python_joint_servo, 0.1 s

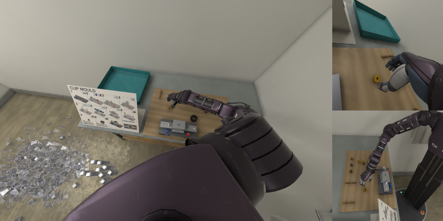R joints 9 49 -36 96 28 -41 38, 451 -253 109, 0 10 -100, 100 3 0, 46, tips 12 10 105, 18 69 106, 3 69 105, -10 70 102, -23 71 92. Torso joints 927. Base. Head -28 62. Camera 108 -34 769, 41 -22 -88, -47 -88 0
arm.servo_j([0.157, 0.851, -0.626, 1.670, 0.493, -0.724, 0.655])
arm.gripper.move(0.046)
arm.move_thumb(0.012, 0.010, 0.105)
arm.move_index(0.018, 0.069, 0.106)
arm.move_middle(0.003, 0.069, 0.105)
arm.move_ring(-0.010, 0.070, 0.102)
arm.move_little(-0.023, 0.071, 0.092)
torso.move(0.927)
base.move(0.000, 0.000, 0.000)
head.move(-0.487, 1.082)

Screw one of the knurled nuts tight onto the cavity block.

arm.servo_j([0.258, 0.805, -0.740, 1.483, 0.563, -0.608, 0.460])
arm.move_index(0.018, 0.070, 0.106)
arm.move_middle(0.003, 0.068, 0.105)
arm.move_ring(-0.010, 0.069, 0.102)
